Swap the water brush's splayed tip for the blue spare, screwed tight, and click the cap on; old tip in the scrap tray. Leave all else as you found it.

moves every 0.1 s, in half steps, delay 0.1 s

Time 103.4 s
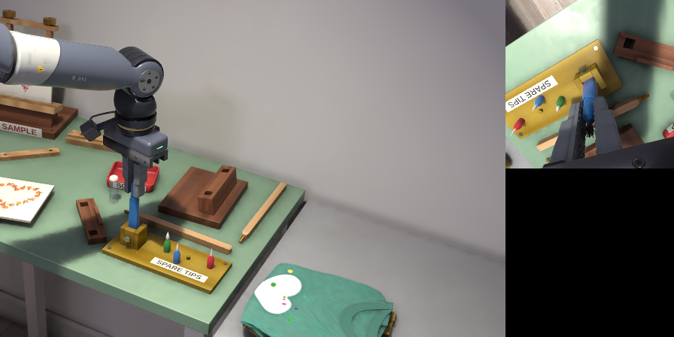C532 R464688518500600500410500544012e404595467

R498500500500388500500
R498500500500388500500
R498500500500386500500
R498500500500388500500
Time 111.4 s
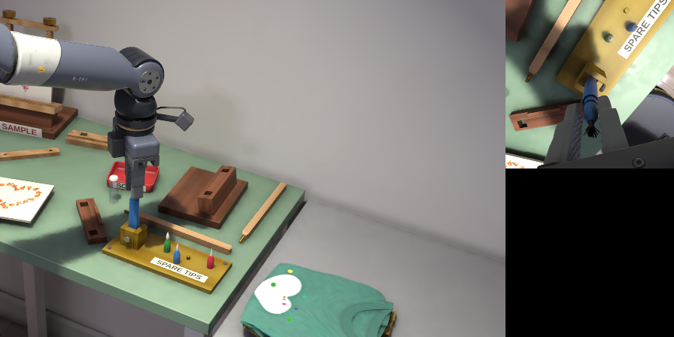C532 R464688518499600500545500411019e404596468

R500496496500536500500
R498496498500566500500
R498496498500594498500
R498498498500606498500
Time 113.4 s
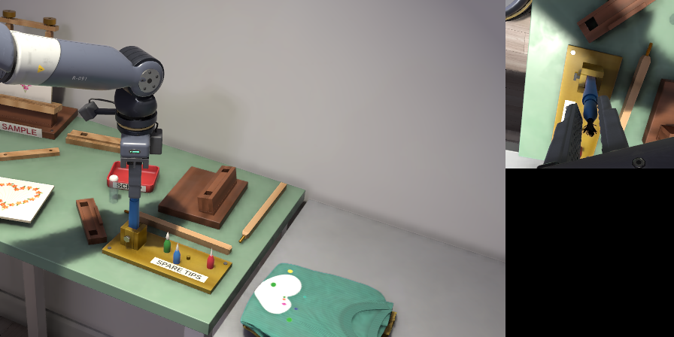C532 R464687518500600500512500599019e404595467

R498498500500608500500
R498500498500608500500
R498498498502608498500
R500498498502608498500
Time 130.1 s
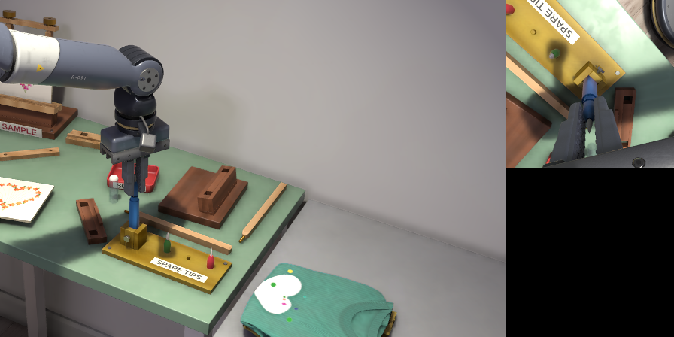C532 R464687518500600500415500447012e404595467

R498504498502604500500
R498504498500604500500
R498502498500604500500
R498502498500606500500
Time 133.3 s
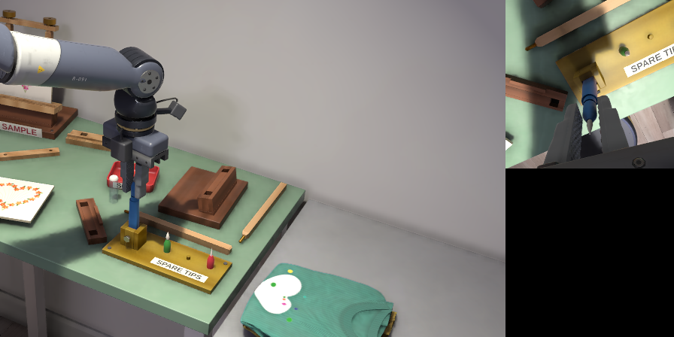C532 R464688518500600500591500458019e404595467

R500498498500388500500
R498498498500390500500
R498498498500388500500
R498498498500388500500
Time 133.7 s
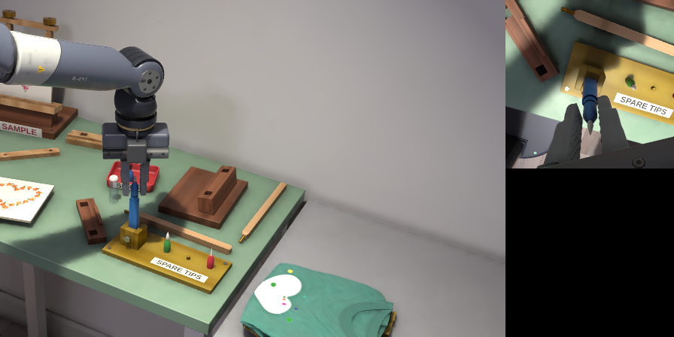C532 R464688518500600500592500538019e404595468

R500498498500390500500
R500498498500388500500
R498498498500388500500
R498498498500386500500
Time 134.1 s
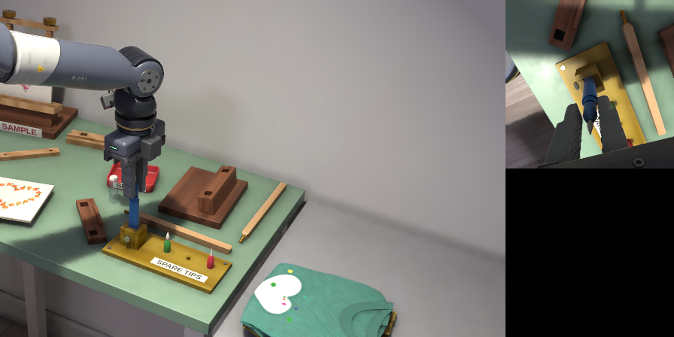C532 R464688518500600500534500594019e404595467

R498498498500388500500
R500500498500388500500
R500500498500388500500
R498498500500390500500
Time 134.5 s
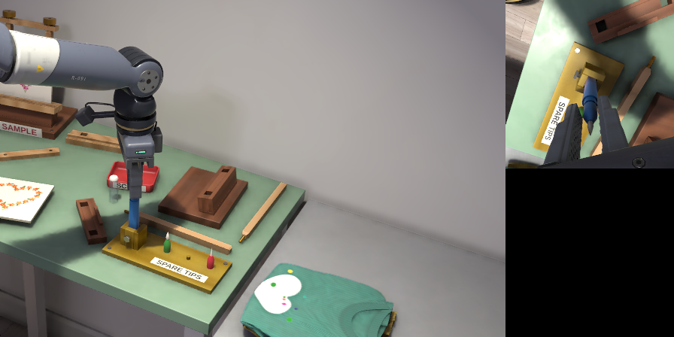C532 R464688518500600500462500592019e404595467

R498498500500390500500
R498498498500388500500
R498498498500386498500
R498498498500390498500
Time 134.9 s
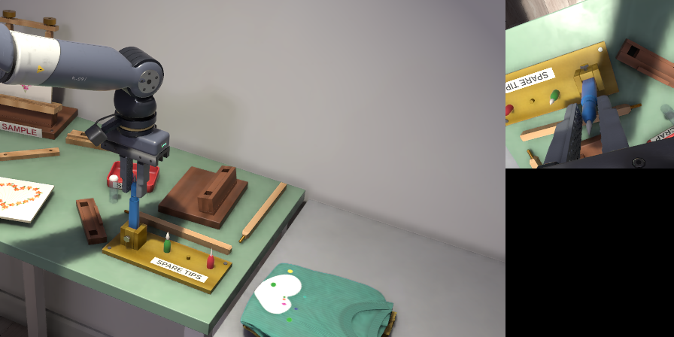C532 R464688518500600500403500524019e404595467

R498498498498388500500
R500500498498388500500
R500500500500396500500
R498498498500434500500
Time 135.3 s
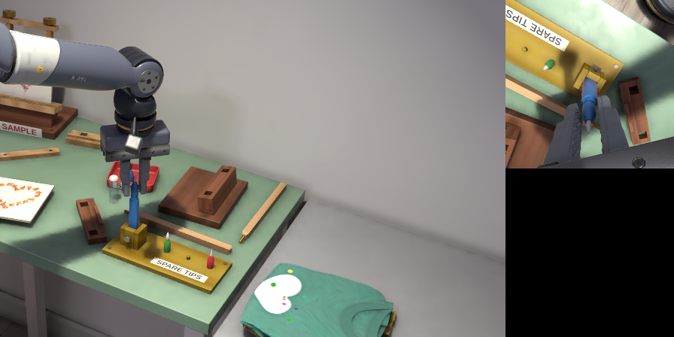C532 R464688518500600500417500445019e404595467

hold
hold
R500498500500500500481
hold
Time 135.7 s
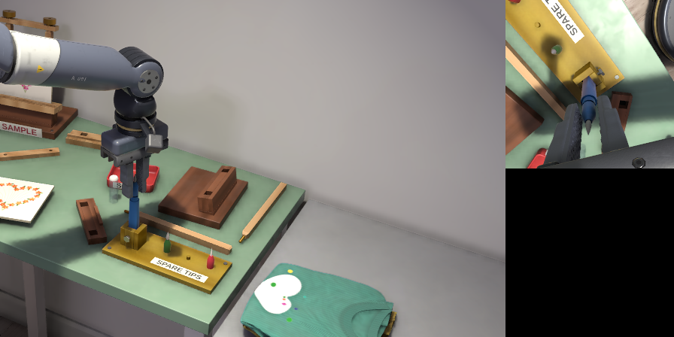C532 R464688518500600500429500430019e404595467

hold
hold
R498498498500508500500
R498498498502546500500
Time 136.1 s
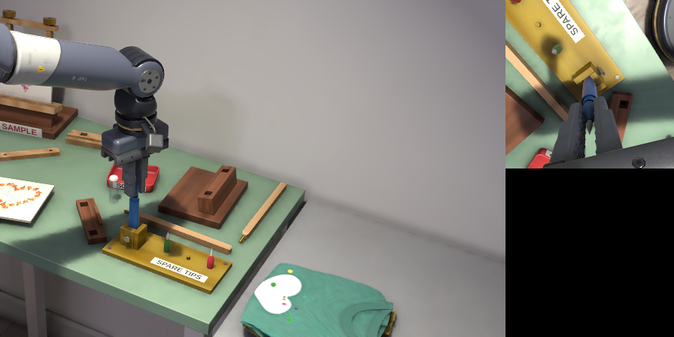C532 R464688518500600500429500430012e404595467

R498498498502588500500
R498498498500608500500
R498498498500612500500
R498498498500610500500
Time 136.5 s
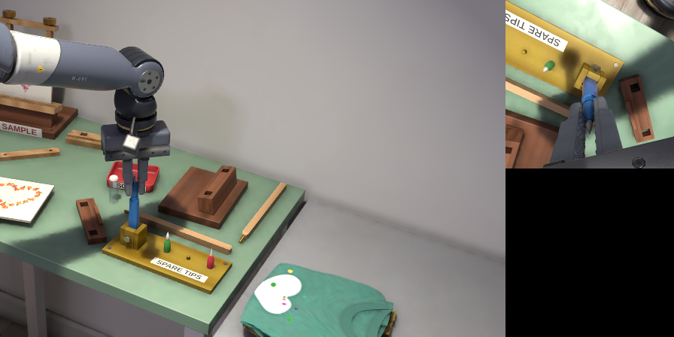C532 R464688518500600500401500487012e404595467

R498498498500610500500
R498498498500612500500
R498498498500614500500
R498498498500612498500
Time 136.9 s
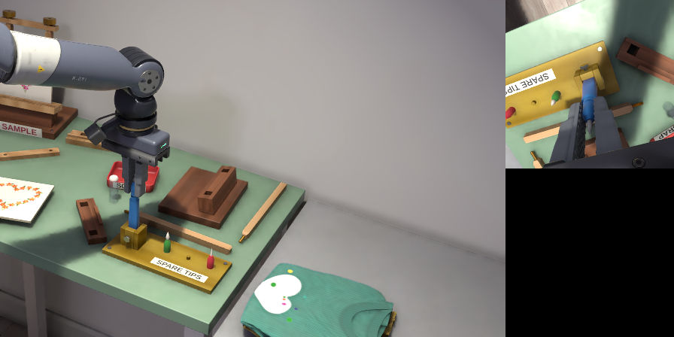C532 R464688518500600500423500564012e404595467

R498498498500612498500
R498498498500612500500
R498498498500614500500
R498498498500612500500
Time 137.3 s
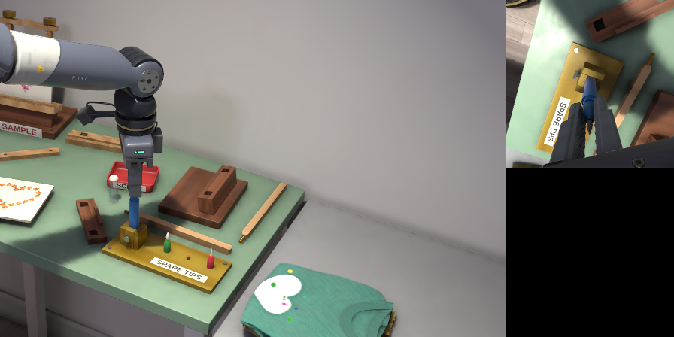C532 R464688518500600500497500600012e404595467

R498498498500610500500
R498498498500612500500
R498498498500614500500
R498498498500614500500
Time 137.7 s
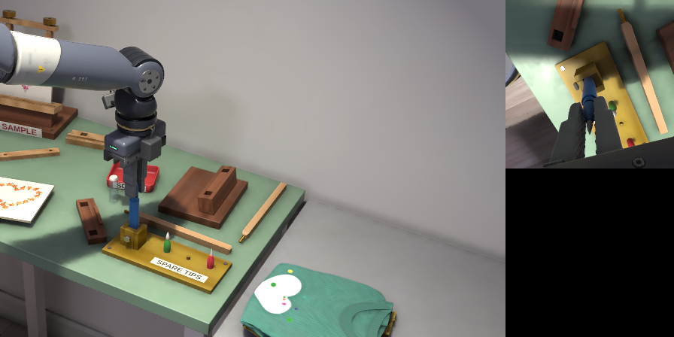C532 R464688518500600500572500570012e404595468

R498498498500610500500
R498498498500612500500
R498498498500612500500
R498498498500614500500
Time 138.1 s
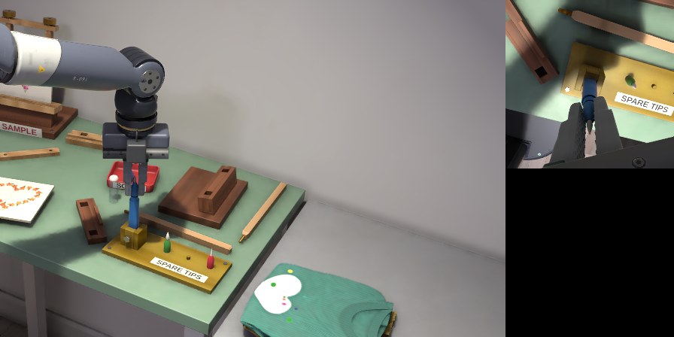C532 R464688518499600500600501494012e404595467

R498498498500604500500
R498498498500566500500
hold
hold
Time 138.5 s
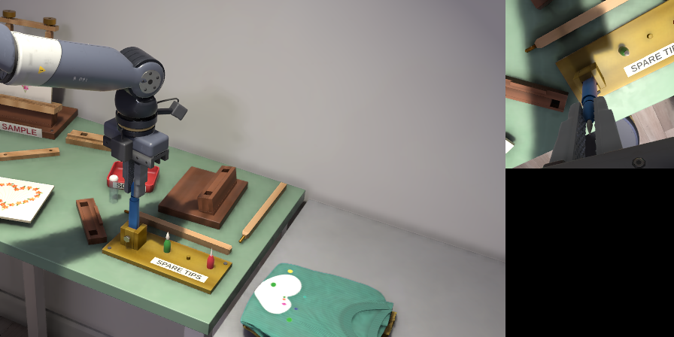C532 R464688518499600500579500438012e404595467

hold
R498498498500500500510
R498498498500500500507
hold
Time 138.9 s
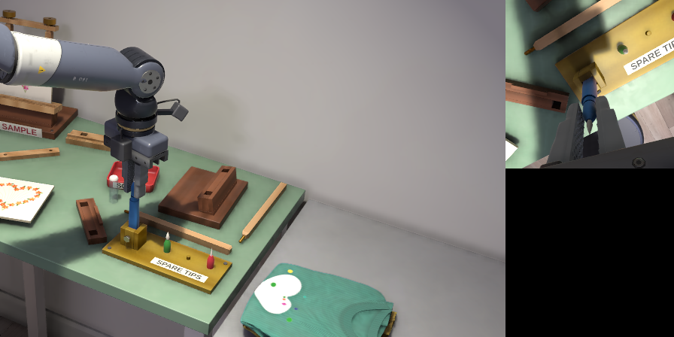C532 R464688517499600500578500438020e404595467

hold
R498498500500476498500
R498498498500430498500
R498498498500398500500
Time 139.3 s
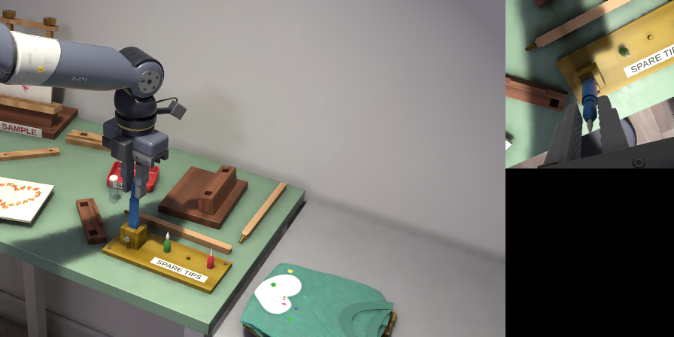C532 R464688518500600500591500458019e404595467

R500498498500390502500
R500498498500390500500
R498498498500388500500
R498498498500386500500
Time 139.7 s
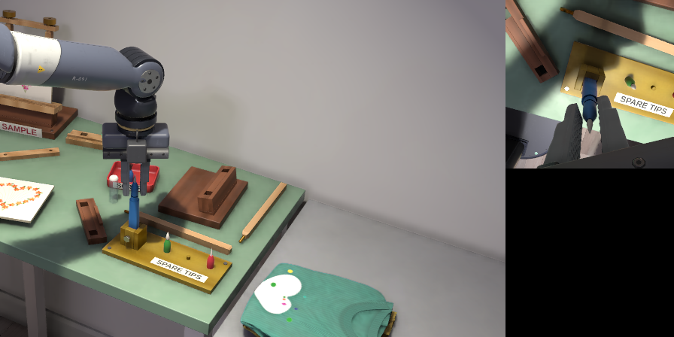C532 R464688517500600500592500538019e404595467

R498498500500388500500
R500498498500388500500
R500498498500388500500
R498500498500388500500
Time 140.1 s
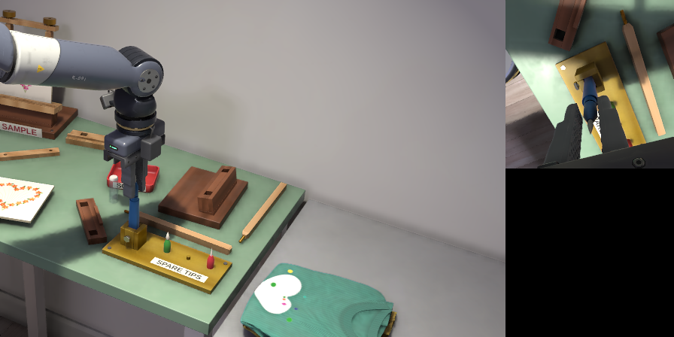C532 R464688518500600500533500594019e404595467

R498500500500388500500
R498498500500388500500
R498498498500388500500
R498498498500388500500
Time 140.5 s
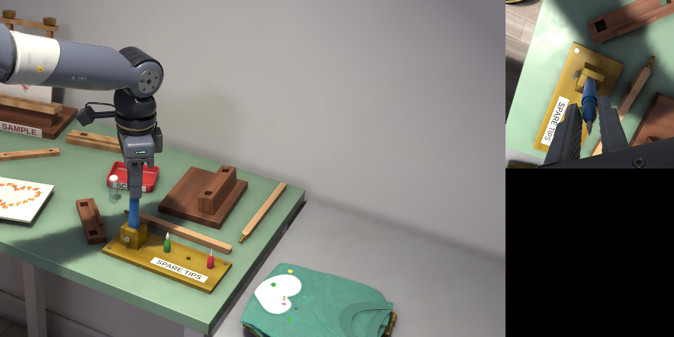C532 R464688518500600500452500588019e404595467

R500498498500390500500
R500498498500388500500
R498498498500386498500
R498498498500388498500
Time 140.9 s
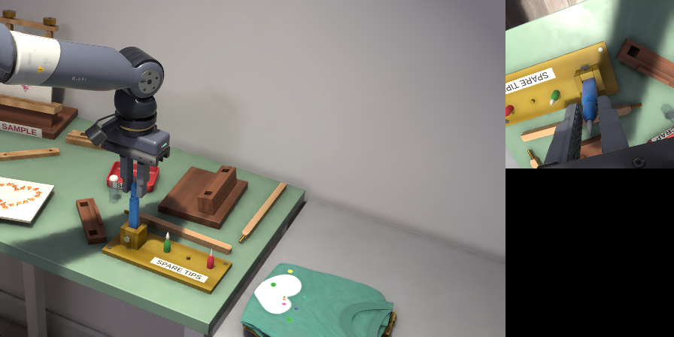C532 R464688518500600501403500524019e404595467

R498498498498388500500
R498498498498388500500
R498500500500388500500
R500498500500412500500
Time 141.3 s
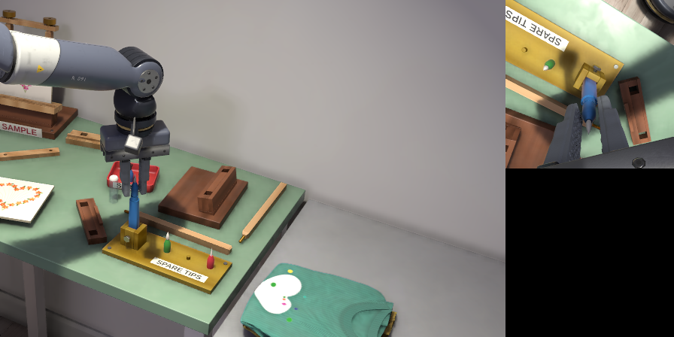C532 R464688518500600500417500444019e404595467

R500498498500456500500
hold
hold
R498498498500502500481
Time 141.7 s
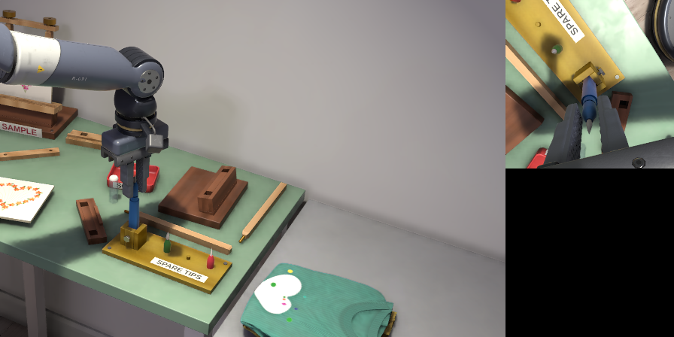C532 R464688518500600500429500429019e404595467

hold
hold
hold
R498498498500524500500
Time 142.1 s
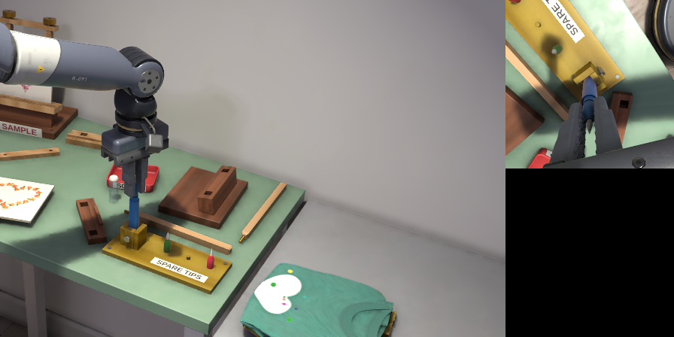C532 R464688518500600500429500430012e404595467

R498498498500568500500
R498498498500600500500
R498498498500610500500
R498498498500612500500
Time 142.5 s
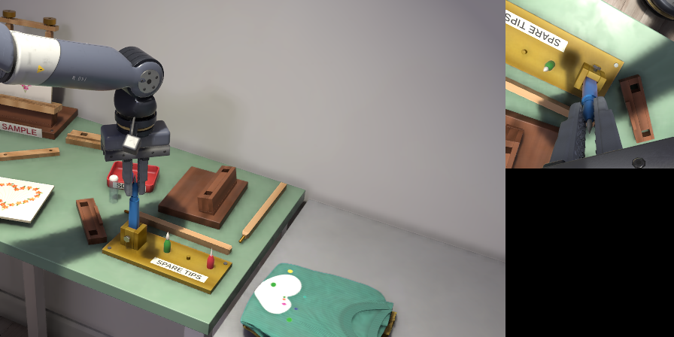C532 R464688518500600500401500486012e404595467

R498498498500614500500
R498498498502612500500
R498498498502610500500
R498498498500612500500
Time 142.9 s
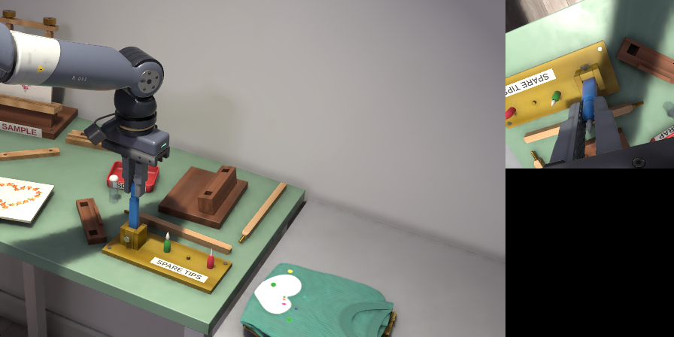C532 R464688518500600500424500564012e404595467

R498498498500612500500
R498498498500612500500
R498498498500614500500
R498498498500610500500
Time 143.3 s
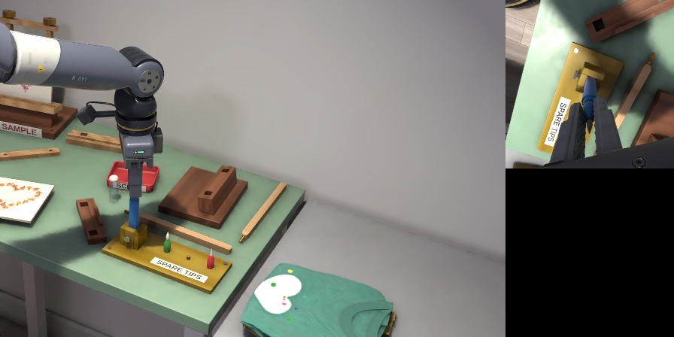C532 R464688518500600500486500599012e404595467

R498498498500612500500
R498498498500614500500
R498498498500612500500
R498498498500612500500
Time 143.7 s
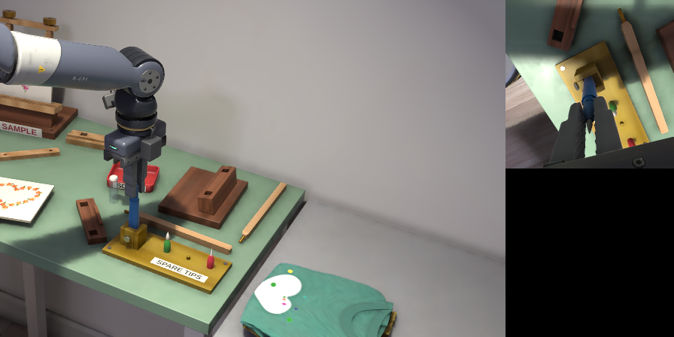C532 R464688518500600499572501569012e404596468

R498498498500612498500
R498498498500612498500
R498498498502612500500
R498498498502612500500
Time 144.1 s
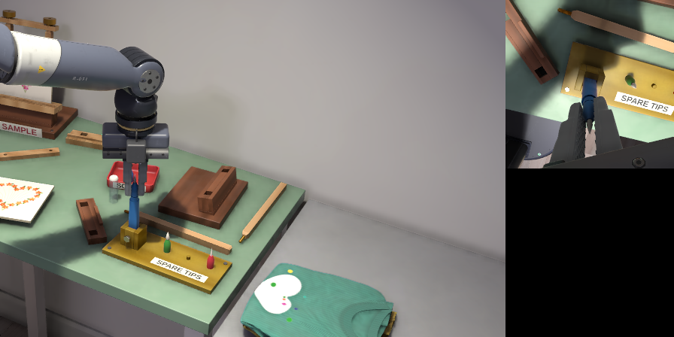C532 R464688518500600499600500504012e404595468

R498498498500610500500
R498498498500588500500
R498496498500544500500
hold
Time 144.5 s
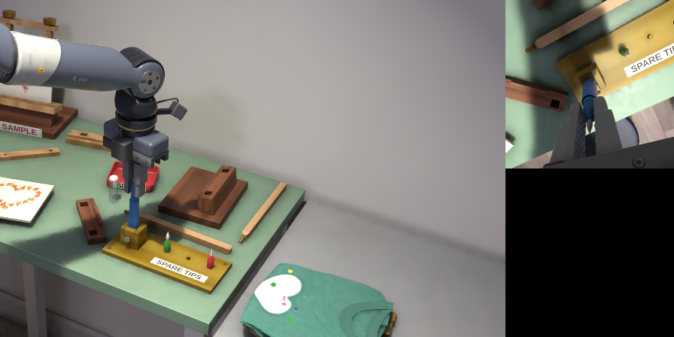C532 R464688518499600500579501439012e404595467

hold
R498496498500500500510
R498496498500500500507
hold
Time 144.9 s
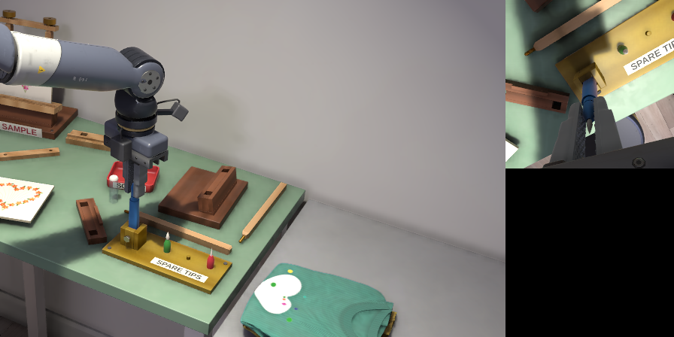C532 R464687518499600500578500438019e404595467

hold
R498500500500492500500
R498500500500452500500
R498500498500412500500
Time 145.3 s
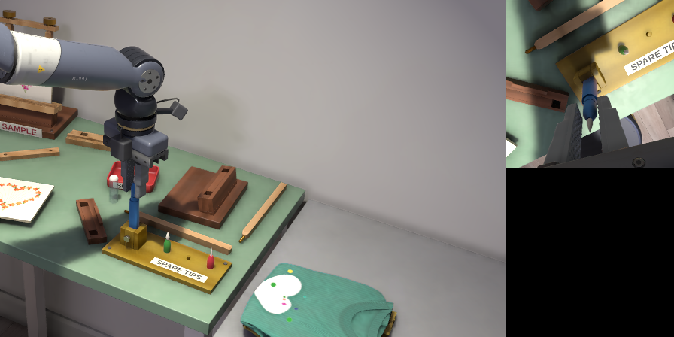C532 R464688518499600500582500443019e404595467

R500498498500392500500
R500498498500388500500
R498498498500388500500
R498498498500388500500
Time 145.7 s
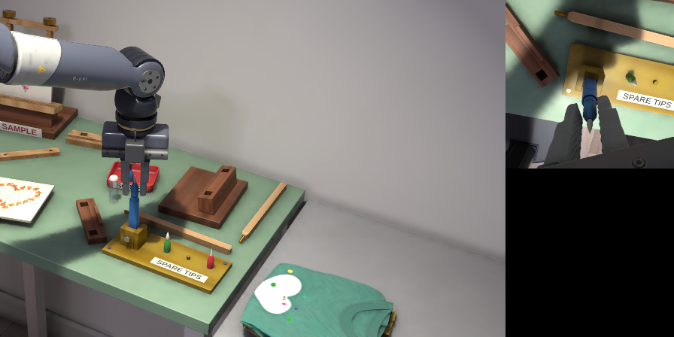C532 R464688518499600499596501529019e404595468

R498498498500388500500
R500498498500390500500
R500498498500388500500
R498498498500388500500
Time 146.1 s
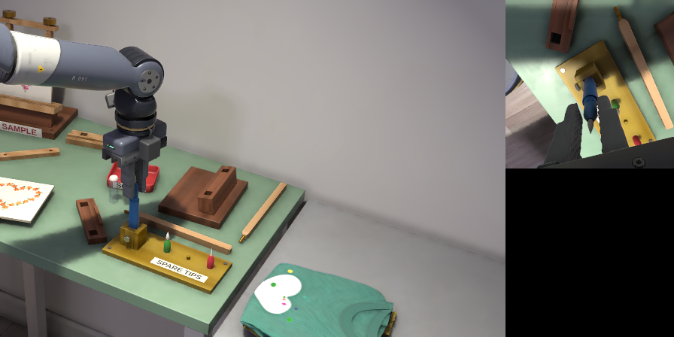C532 R464688518500600499544501590019e404595467

R498498498500386500500
R498498500500386500500
R500498500500388500500
R498498498500388500500
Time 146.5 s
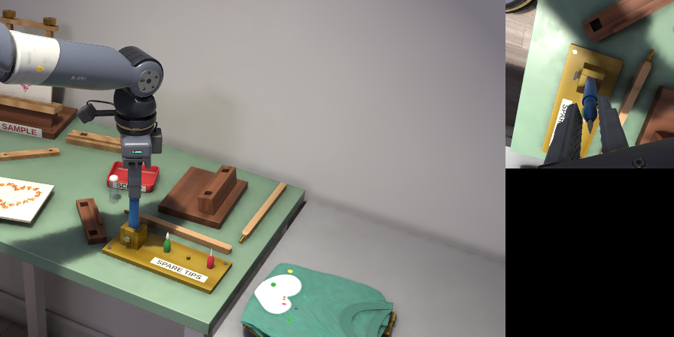C532 R464687518500600500462500593019e404595467

R498500498500388500500
R498500498500388500500
R500498498500390500500
R500498498500388500500
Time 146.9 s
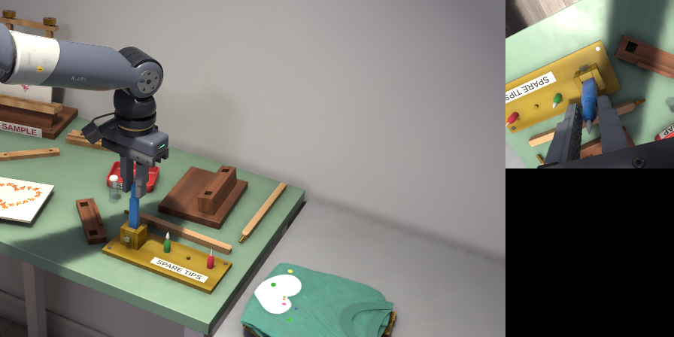C532 R464688518500600500406500534019e404595467

R498498498500388500500
R498498498500388500500
R498498498500388498500
R498498498500390498500
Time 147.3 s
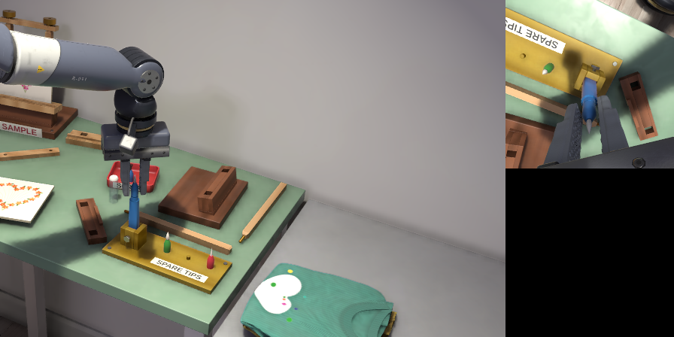C532 R464688518500600501412500453019e404595467

R498498500500388500500
R498498500498388500500
R500500498498388500500
R500498498500396500500
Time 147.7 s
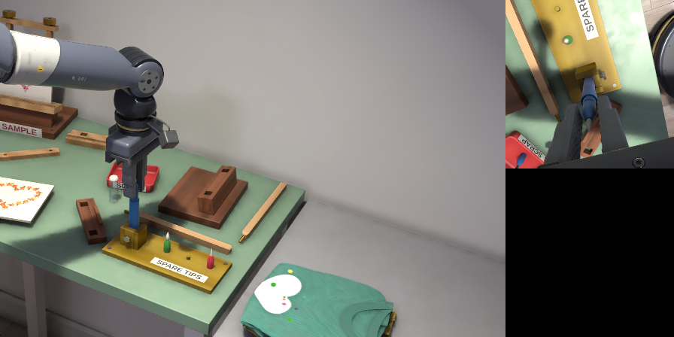C532 R464688518500600500475500403019e404595467

R500498498502434500500
R498498498500476500500
R498498498
R498498500500500500481
